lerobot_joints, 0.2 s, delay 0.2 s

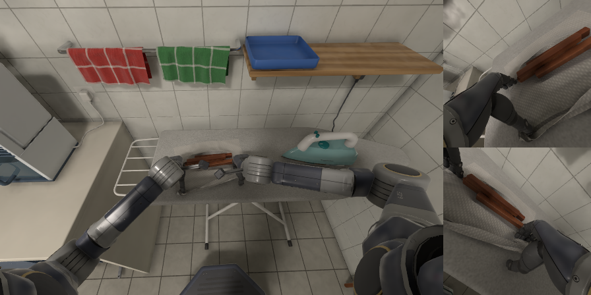R joints 42 64 -107 107 -156 69 -106, 464 -94 894, -1 0 -100, 100 9 -1, 55, tips 15 12 124, 21 82 126, 4 80 125, -13 82 122, -27 84 109. L joints 46 33 -85 105 4 -85 56, 474 128 894, 0 0 -100, -98 -18 0, 96, tips 15 12 123, 21 -106 124, 4 -106 125, -13 -107 121, -28 -104 102. Torso joints 637. Base. Camera 109 -5 1494, 64 -4 -77, -7 -100 0
{"right_j1.pos": 42.4, "right_j2.pos": 64.0, "right_j3.pos": -107.4, "right_j4.pos": 106.7, "right_j5.pos": -155.5, "right_j6.pos": 69.1, "right_j7.pos": -105.8, "right_grip.pos": 57, "right_thumb_x.pos": 15.0, "right_thumb_y.pos": 11.7, "right_thumb_z.pos": 124.4, "right_index_x.pos": 21.0, "right_index_y.pos": 82.4, "right_index_z.pos": 125.8, "right_middle_x.pos": 4.1, "right_middle_y.pos": 80.3, "right_middle_z.pos": 125.2, "right_ring_x.pos": -12.7, "right_ring_y.pos": 81.9, "right_ring_z.pos": 121.9, "right_little_x.pos": -27.3, "right_little_y.pos": 84.2, "right_little_z.pos": 109.3, "left_j1.pos": 46.3, "left_j2.pos": 33.4, "left_j3.pos": -85.3, "left_j4.pos": 105.4, "left_j5.pos": 3.6, "left_j6.pos": -85.1, "left_j7.pos": 55.8, "left_grip.pos": 100, "left_thumb_x.pos": 14.9, "left_thumb_y.pos": 12.1, "left_thumb_z.pos": 123.0, "left_index_x.pos": 21.1, "left_index_y.pos": -106.1, "left_index_z.pos": 124.1, "left_middle_x.pos": 3.6, "left_middle_y.pos": -106.4, "left_middle_z.pos": 125.3, "left_ring_x.pos": -13.0, "left_ring_y.pos": -106.5, "left_ring_z.pos": 121.2, "left_little_x.pos": -28.3, "left_little_y.pos": -104.0, "left_little_z.pos": 102.4, "t1.pos": 637.5, "forward.pos": 0.0, "left.pos": 0.0, "turn_left.pos": 0.0}

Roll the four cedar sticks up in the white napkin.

{"right_j1.pos": 43.4, "right_j2.pos": 63.6, "right_j3.pos": -108.7, "right_j4.pos": 108.6, "right_j5.pos": -156.4, "right_j6.pos": 70.0, "right_j7.pos": -104.9, "right_grip.pos": 58, "right_thumb_x.pos": 15.1, "right_thumb_y.pos": 11.8, "right_thumb_z.pos": 124.4, "right_index_x.pos": 20.5, "right_index_y.pos": 81.4, "right_index_z.pos": 126.1, "right_middle_x.pos": 4.1, "right_middle_y.pos": 83.3, "right_middle_z.pos": 125.2, "right_ring_x.pos": -12.7, "right_ring_y.pos": 82.0, "right_ring_z.pos": 121.9, "right_little_x.pos": -27.2, "right_little_y.pos": 84.4, "right_little_z.pos": 109.2, "left_j1.pos": 46.0, "left_j2.pos": 33.7, "left_j3.pos": -84.7, "left_j4.pos": 105.6, "left_j5.pos": 4.7, "left_j6.pos": -85.8, "left_j7.pos": 55.5, "left_grip.pos": 100, "left_thumb_x.pos": 14.9, "left_thumb_y.pos": 12.7, "left_thumb_z.pos": 122.7, "left_index_x.pos": 21.0, "left_index_y.pos": -105.9, "left_index_z.pos": 124.3, "left_middle_x.pos": 3.8, "left_middle_y.pos": -100.4, "left_middle_z.pos": 126.5, "left_ring_x.pos": -12.9, "left_ring_y.pos": -106.7, "left_ring_z.pos": 121.1, "left_little_x.pos": -28.4, "left_little_y.pos": -104.3, "left_little_z.pos": 102.5, "t1.pos": 637.1, "forward.pos": -0.1, "left.pos": 0.2, "turn_left.pos": 0.0}
